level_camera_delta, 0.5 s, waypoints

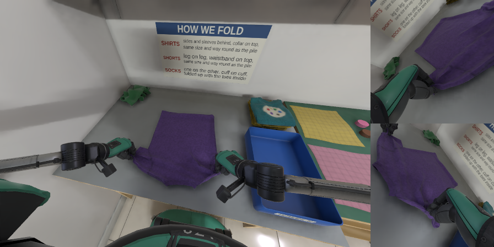R 127 483 174, 0 100 1, -38 -1 93, 0, tips 13 50 122, 22 49 125, 4 52 125, -12 47 122, -28 49 109. L -243 498 242, 1 100 2, -47 3 -88, 0, tips 15 -43 125, 16 -56 126, 2 -47 125, -13 -47 122, -27 -49 110. Base. Head 9 43. Camera 528, -1 76 65, 100 2 0

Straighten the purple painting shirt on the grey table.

R498476503497500499500t506524486i496481491m501491496r500501500l500500500 L492495500t503465482i504520491m503508495r500500500l500500500 B500500500 E499500
